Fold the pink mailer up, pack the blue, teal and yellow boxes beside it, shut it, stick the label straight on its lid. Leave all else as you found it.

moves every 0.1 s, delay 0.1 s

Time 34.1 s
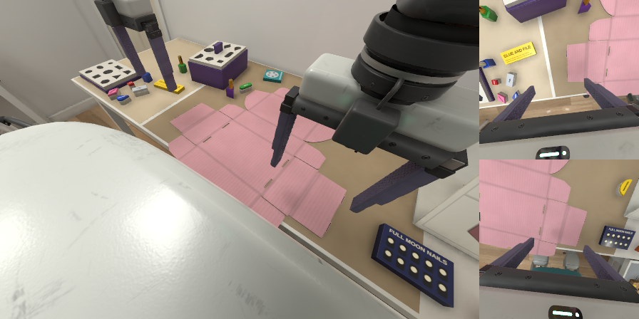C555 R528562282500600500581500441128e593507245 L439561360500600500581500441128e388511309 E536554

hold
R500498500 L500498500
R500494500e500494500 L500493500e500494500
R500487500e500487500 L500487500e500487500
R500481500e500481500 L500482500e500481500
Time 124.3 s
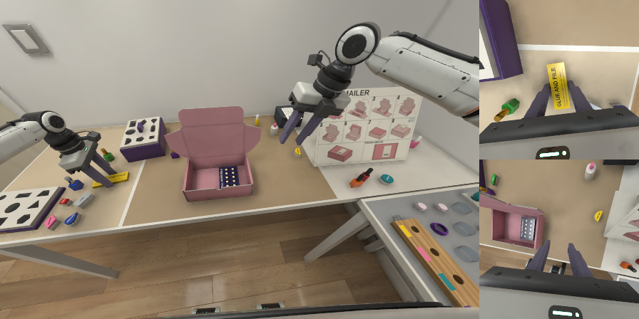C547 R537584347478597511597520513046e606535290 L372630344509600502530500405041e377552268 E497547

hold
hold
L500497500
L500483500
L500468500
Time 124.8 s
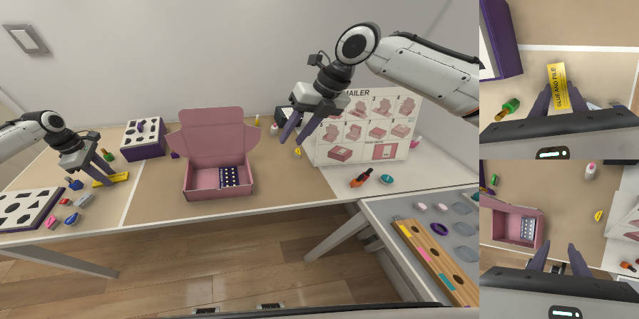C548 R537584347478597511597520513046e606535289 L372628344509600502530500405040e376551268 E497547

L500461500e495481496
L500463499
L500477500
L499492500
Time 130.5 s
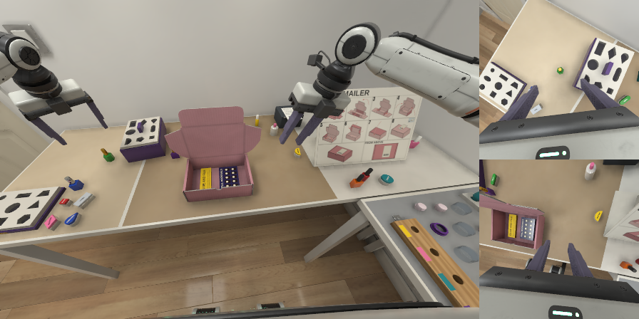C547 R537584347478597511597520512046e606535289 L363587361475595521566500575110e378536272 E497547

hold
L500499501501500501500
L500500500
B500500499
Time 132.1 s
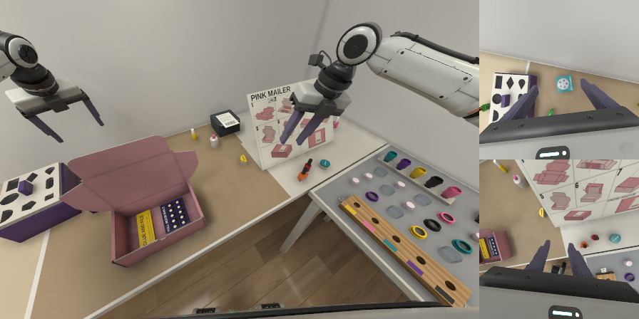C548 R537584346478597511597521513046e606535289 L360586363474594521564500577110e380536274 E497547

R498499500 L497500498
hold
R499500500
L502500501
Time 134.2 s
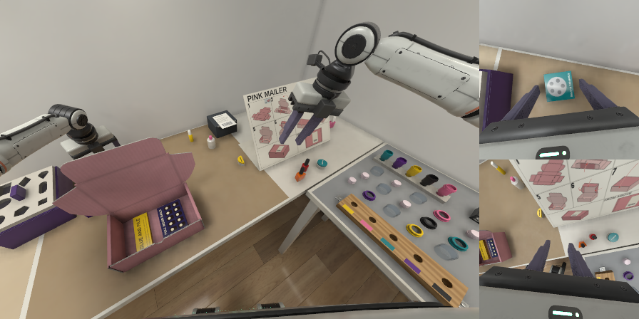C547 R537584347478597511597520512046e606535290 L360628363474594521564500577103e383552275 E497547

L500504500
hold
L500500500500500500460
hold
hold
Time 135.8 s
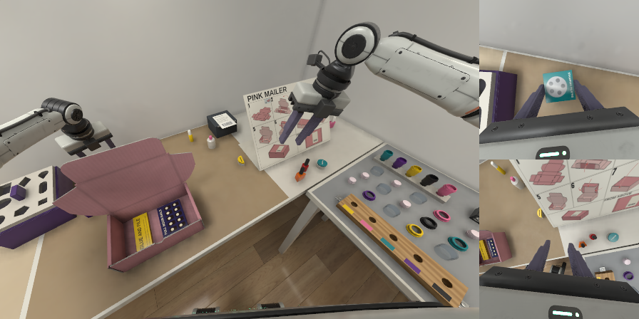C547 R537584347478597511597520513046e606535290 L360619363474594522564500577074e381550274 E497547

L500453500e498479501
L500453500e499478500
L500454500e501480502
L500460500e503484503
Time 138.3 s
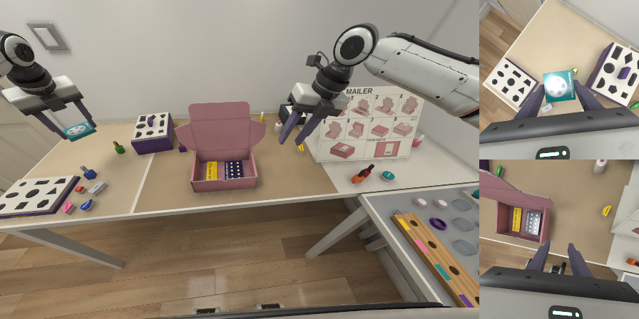C547 R537584347478597511597520513046e606535290 L360585363474594522564500577074e380536275 E497547

R500500500
hold
hold
hold
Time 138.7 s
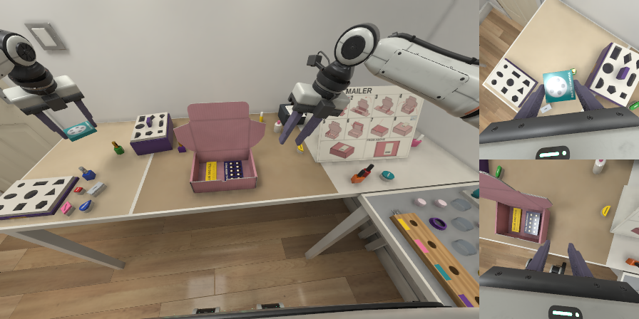C547 R537584347478597511597520513046e606535290 L360585363474594521564500577074e381536275 E497547

L516502494500503500500
L533505486500506500500
L546508481500508500500
L553509478499509499500
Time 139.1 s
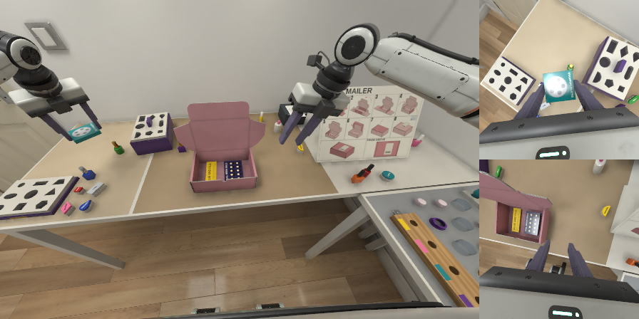C547 R537584347478597511597521512046e606535290 L367586361474594523567500574074e378537272 E497547

L557509477499510499500
L558509477499510499500e494503491
L557510477499510499500e498501497
L558510479499510499500
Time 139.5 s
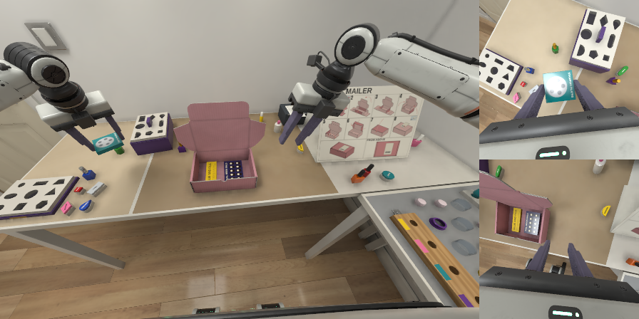C547 R537584347478597511597521513046e606535290 L394590350478594527578500562074e374540266 E497547

L560510482499511499500
L561510486499511500500
L561509490500511500500
L561510494500511499500e520503523
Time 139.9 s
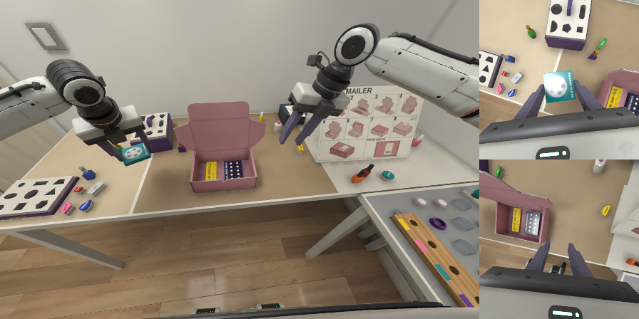C547 R537584347478597511597520513046e606535290 L420595343483594530587501549074e379543273 E497547

L561510499500510499500
L561509503500510500500
L561509506499511500500
L560509509500511499500
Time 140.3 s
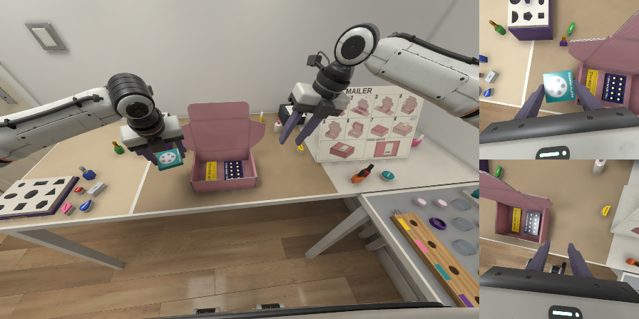C547 R537584347478597511597520513046e606535290 L443599342487594532593501537074e388544282 E497547

L560509511501510499500e540502524
L560509512501510499500
L560508513501510500500
L558511512500510500500
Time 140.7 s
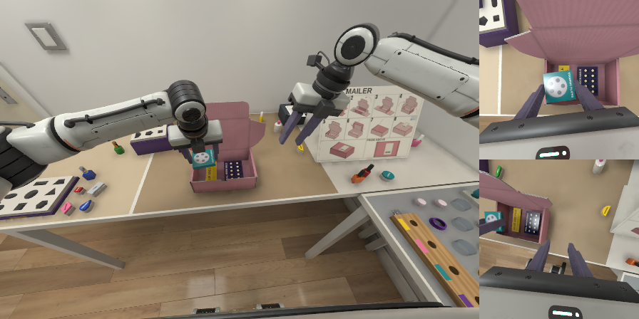C547 R537584347478597511597520513046e606535290 L470603347492594533598500522074e407546293 E497547

L547521511500508499500
L532531510501506499500
L515536508e513515500
L504535506e505514498
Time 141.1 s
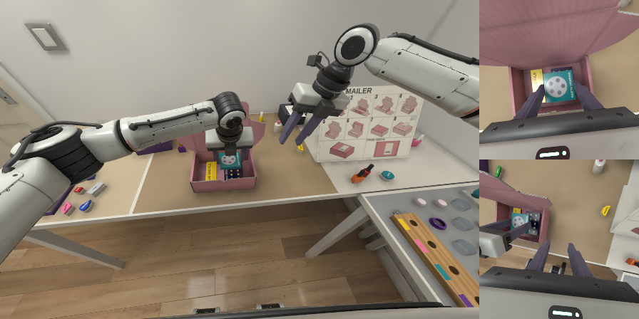C547 R537584347478597511597520512046e606535290 L491614352496594533600501509074e426552298 E497547

L499529503
L499521501500500499511
L499511500
L499504500
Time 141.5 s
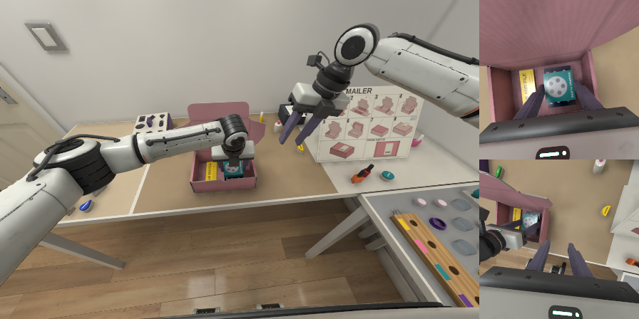C547 R537584347478597511597520513046e606535290 L492624353497594534600500509074e426556297 E497547

hold
hold
hold
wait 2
L500497500
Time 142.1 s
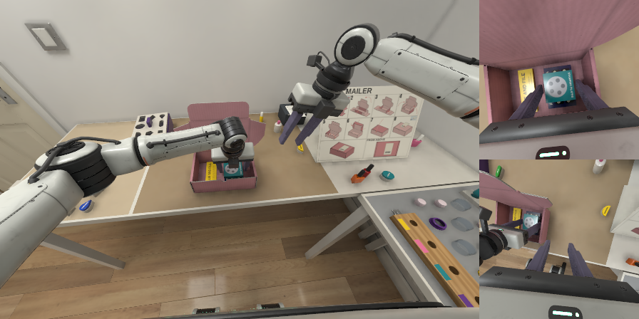C547 R537584347478597511597520513046e606535290 L491626353497594534600500509085e426557297 E497547

L500483497
L500466494500501500461
L495455490500503500500
L488453488500506500500e479476500
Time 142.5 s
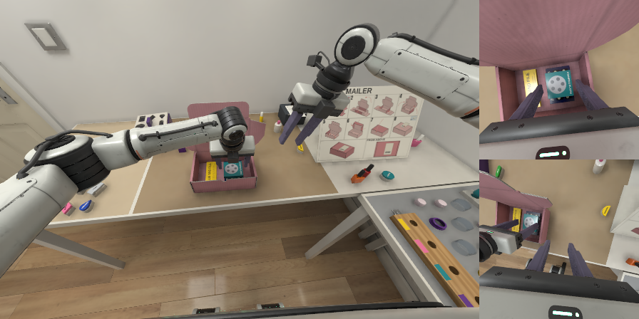C547 R537584347478597511597521513046e606535290 L491613350498594534600499507085e423552297 E497547

L476464488501514500500e462481493
R500500502501498500500 L464477488502522499500e445489483
R499499509504487501500 L457485487501526498500
R499498517507475503500 L455486488501527498500
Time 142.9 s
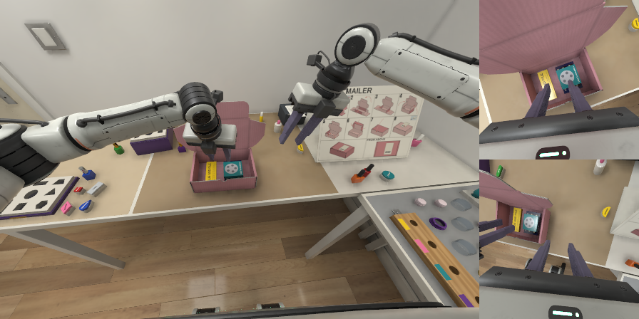C547 R537584348477597512596521517046e606535290 L479601346508593536599498483046e408546294 E497547

R500498521509469504500 L456487491501527498500
R500498522509468504500 L457487495502527498500
R499498522510467504500 L456486501502528498500
R499498522510467504500 L455486508502530498500
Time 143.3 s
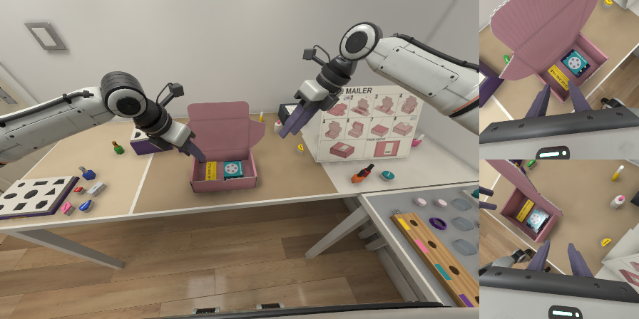C547 R537583357466594510577521560046e604538291 L460595342525591532583497445046e385545279 E497547

R500499521510468503500e487499509 L455485517502532498500
R500498520510469503500 L456484524503532499500
R501498518509472503500 L460484528503530499500
R501499516508475503500 L466486528503527499500
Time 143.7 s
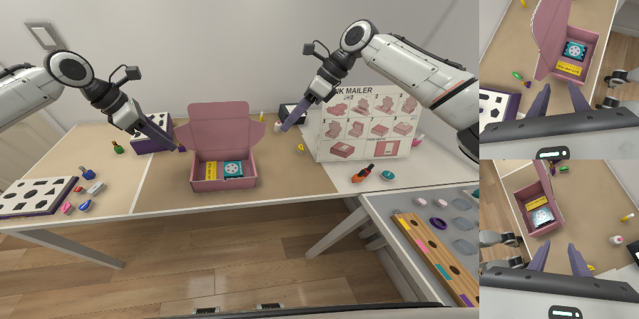C547 R537582366457590505538513591046e598538295 L440587351541589520549497413046e378544272 E497547

R501499516508476503500 L470489527502524499500
R500498515507477502500 L474491523502519500500
R500499514507478502500 L478492519502516500500
R500499511506482502500 L483494514502512500500
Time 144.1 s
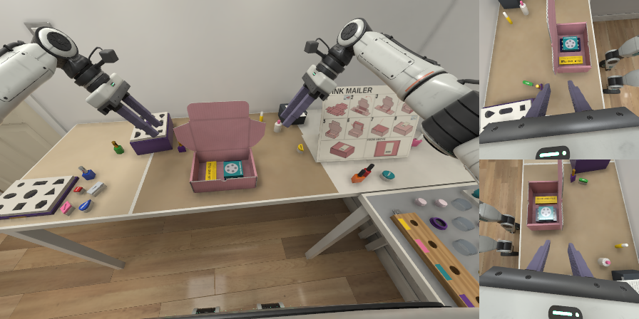C548 R537581372453588497503505600046e586537301 L428582361548587507517498402046e388540282 E497547

L492497507501506501500
L498500502
R502500501501500499500
R501500501
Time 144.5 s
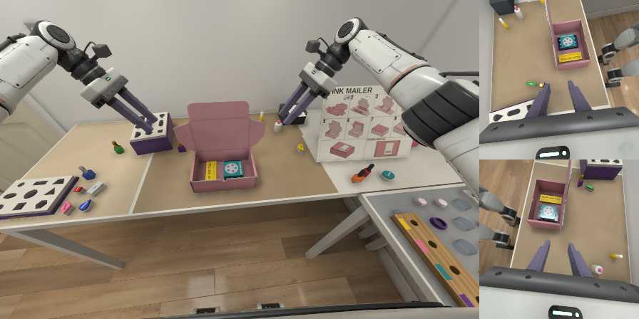C547 R537581374452587495491500600046e577534304 L425581364549587504509500400046e396537288 E497547

hold
R500500500
R499501500 L501501500
R490505499 L510504501
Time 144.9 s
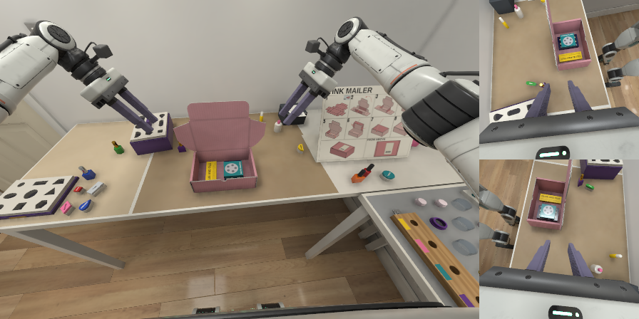C547 R537581374452588496491500600046e578534304 L425581364548587504509500400046e396537288 E497547

R479509498 L521509502e500504499
R473512498 L528512503
R471513498 L529512503
R472512498 L528512502
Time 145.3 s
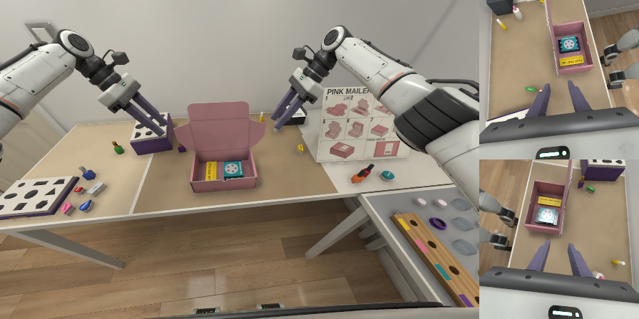C547 R528586374452588496491500600046e577537304 L434585365548588504509500400046e396539288 E497547

R475510497500500501460 L525511502501500500460
R484505498500500501460 L515506502501500500460
R495502499500500500460 L506501500500500500460
L501500500
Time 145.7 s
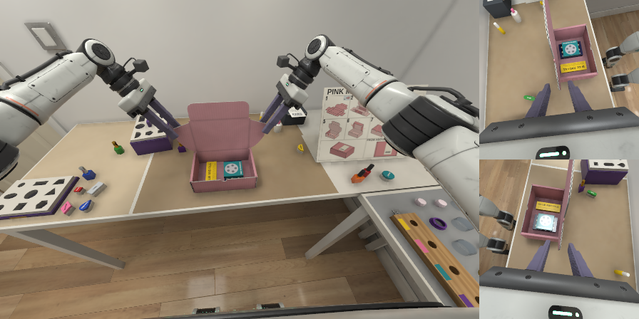C547 R519589373452588495491500600032e574540305 L443589366548588505509500400025e399542289 E497547

R500500500500500500468 L500500500500500500475
hold
hold
hold
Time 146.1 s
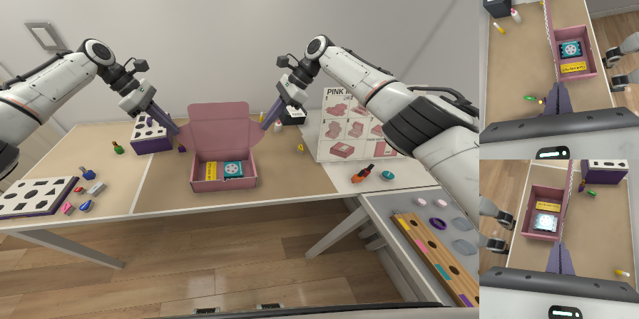C547 R519589373452588495491500600002e574540305 L443589366548588504509500400003e399542289 E497547

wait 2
R500500500500501500500 L500500500500499500500
R500500497500509500500e522504494 L501500497500491500500
R500500493500518500500 L502500493500482500500
R499500489500523500500 L503500490500477500500
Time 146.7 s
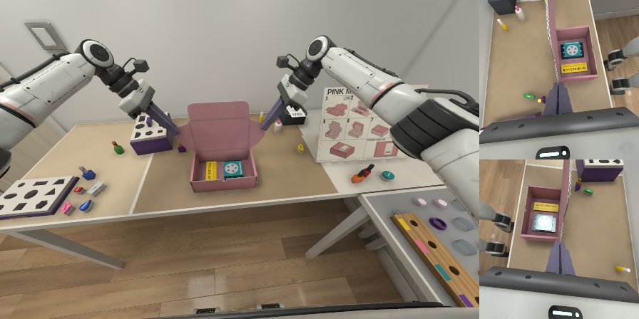C548 R519589372452588500501500600002e577541303 L443589365547588509519500402002e396543288 E497547

R498500488500525500500 L504500489500475499500
R497500488499526500500e529500487 L505500489500474499500e478499481
R496500489499527501500e522496489 L507500490499474499500e482496483
R494500489499527500500 L507500491499474499500
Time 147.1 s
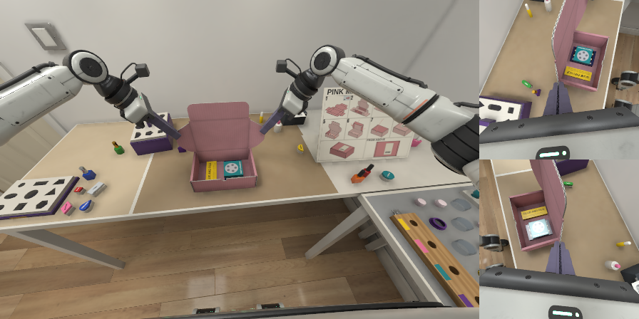C547 R518589367455587520538499592002e594544297 L445589360540587527554501416002e384545278 E497547

R493500490499526500500 L508500491499473499500
R493500491498526500500 L509500492499473499500
R492500492498526501500 L510500493499474499500
R491500493499526501500 L510500495499474500500
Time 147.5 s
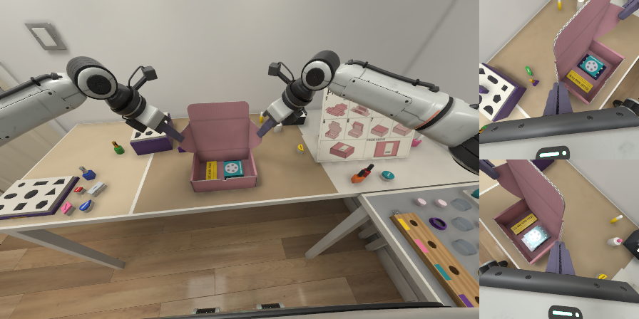C547 R515589363467587536572499569002e598542295 L448589357526587541584501445002e380543274 E497547

R490500493499526500500 L510500496500474500500
R490501493501526501500 L511502495502475499500
R491503491504525502500 L511504493505476499500
R492506488509523503500e489502505 L511506490509477499500
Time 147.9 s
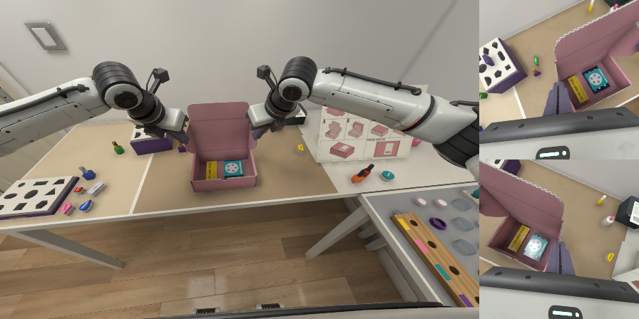C547 R511590359485585550595499531002e591541299 L453590354506585552599501486002e386543280 E497547

R493508486513520504500 L510509487513479499500
R495512484517516504500 L507512486518484499500
R497515483521512505500 L505516484522489499500e505521500
R499518483523507504500 L503519484524493500500
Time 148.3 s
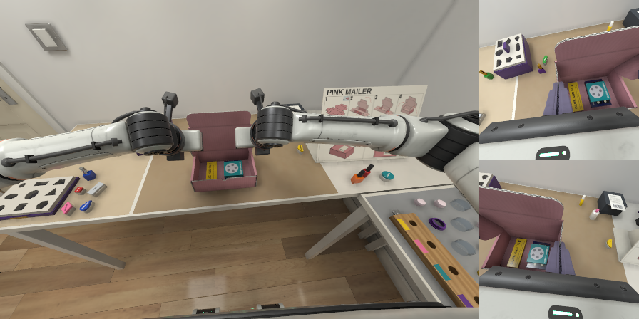C547 R508594354494571570600500508002e588545300 L457594349493571570600500510002e389548282 E497547

R501520485524503503500 L502521485525497501500
R502521487524500503500e495530494 L501522487524499502500
R501520489524500502500e492529495 L500521488523500502500
R500515492517500502500 L500516491517500501500
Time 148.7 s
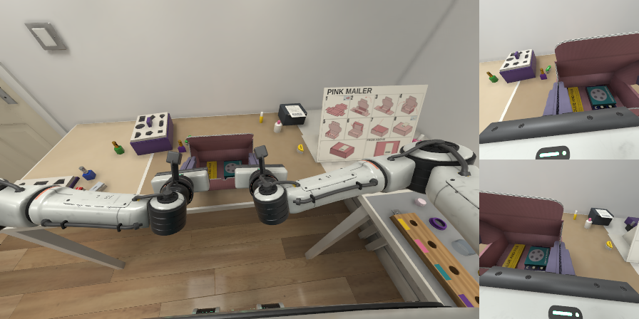C547 R509602347494540592600503505002e586558298 L458602343489539591599497513002e391561280 E497547

R500507496507500501500
hold
L500500500499500500500
L500501500500500500512
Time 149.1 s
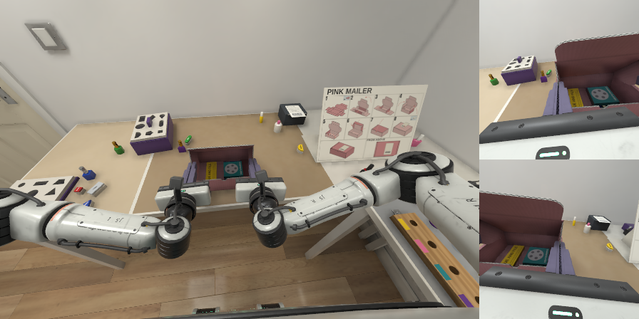C547 R509605346493529595600503506002e583564297 L458604341489529595599496513002e392567278 E497547

hold
hold
hold
hold
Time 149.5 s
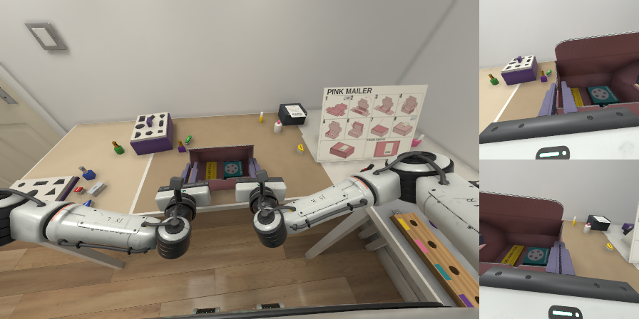C547 R509605346493530595600503506002e584564297 L458605341489529595599496513014e392567278 E497547

L501496491
L503492476e502502500
L497492475495501504500e496494500
L488494486488504509500
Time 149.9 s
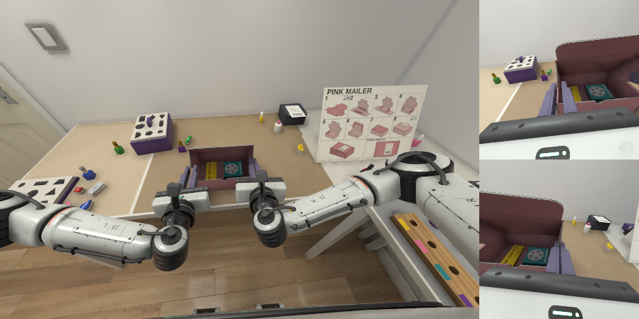C547 R509605346493530595600503506002e584564297 L458603334489530595599497512014e393568278 E497547

L480496497483506513500
L477497503481506515540
L479494505479508515540
L483489506478512514540
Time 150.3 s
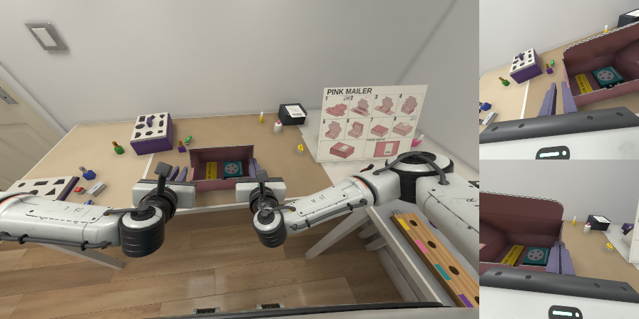C547 R509605346493530595600503506002e584564297 L450601333489551585598519501015e384557275 E497547

L488480506477516512540e482455487
L494472506476519511500e487454491
L499467506475521510500
L500466506475522510500
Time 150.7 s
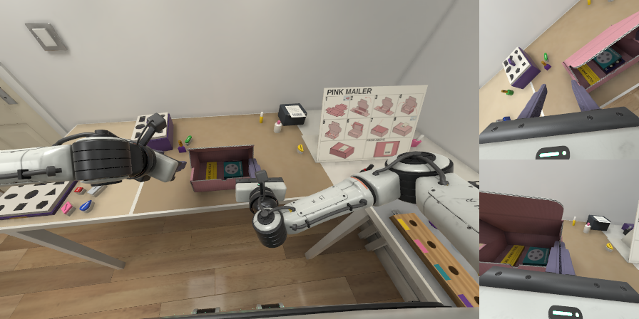C547 R509605346493530595600503506002e584564297 L445591336496576565589532468065e377539270 E497547

L500465504475523510500
L500465504475523510500
L509470504477523510500
L523478505480525509500
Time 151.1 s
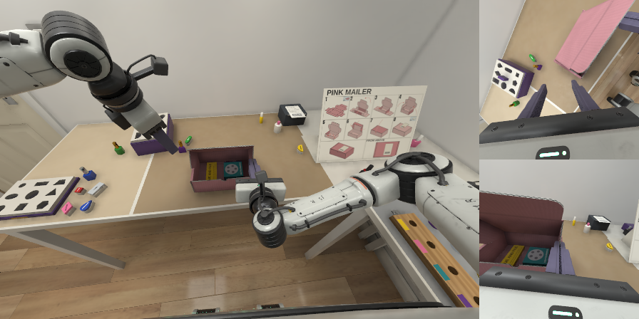C547 R509606346494530595600503506002e583564297 L446576339500594533567524430065e381525274 E497547

L538488507485525507500
L550498508490524505500
L557504508493523503500e554496527
L559506508494522502500e557498523
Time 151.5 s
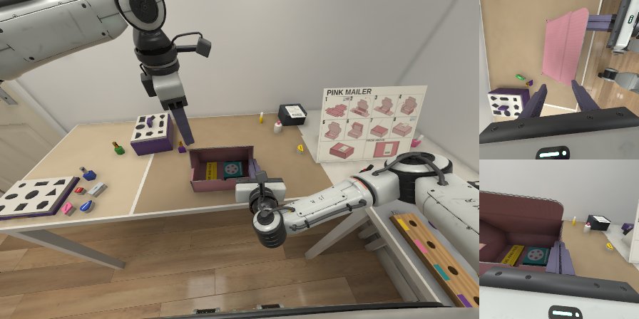C547 R509605345494530595600503506002e583564297 L467571342500599510530510405065e408519292 E497547

L549509507496518502500e549502517
L533516505498513501500e531506510
L516523501500507500500
L506527496502502500500
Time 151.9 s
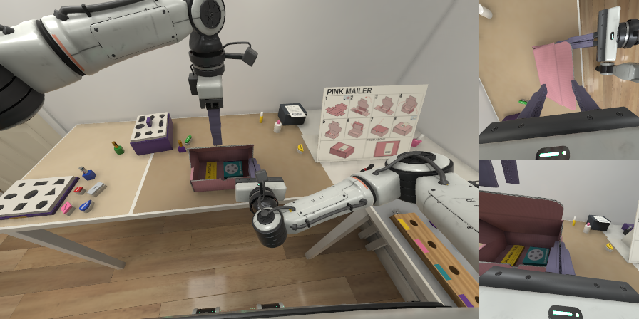C547 R508605346493530595600503506002e583564297 L482576344499600505510505401065e422520296 E497547

L501529494505500500500
L500531494508499500500
L499531500512499501500
L499529507515499501500
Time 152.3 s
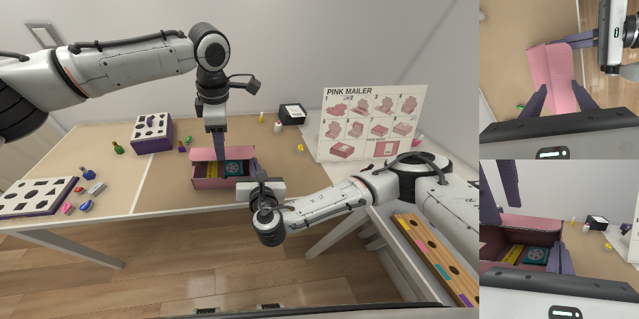C547 R509605346495529596600503505002e583564297 L484587340499599513508513401065e419525297 E497547

L499520508512499500500
L499509505
L499499499500499500500
L500492494496499500500
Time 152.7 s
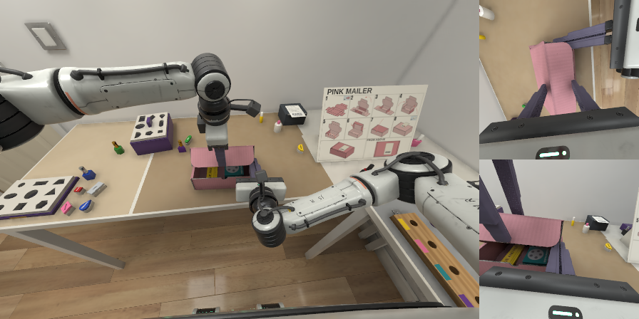C547 R509605346495529596600503505002e583564297 L483594342498597525508525404065e416528296 E497547

L500487493495500499500e501491499
L500486495495500499500
L499490498497499500500
hold
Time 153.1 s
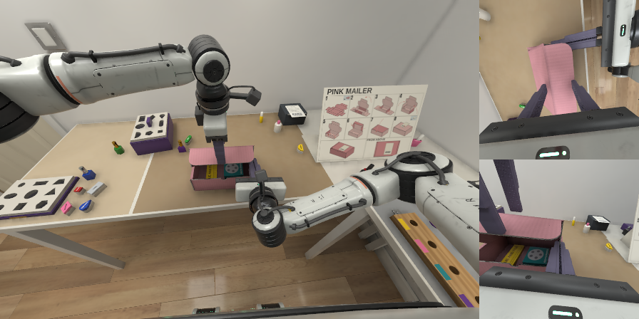C547 R509605346494529595600503505002e583564297 L483588340499598518508518402065e416525296 E497547

L500499500500500500500
hold
hold
R500500500500500501512
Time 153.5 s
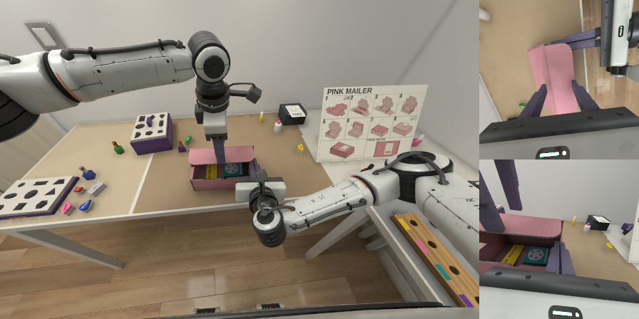C547 R509605346494530595600503505002e583564297 L483588339498599517508517402065e417524296 E497547

hold
hold
hold
hold
R501497491
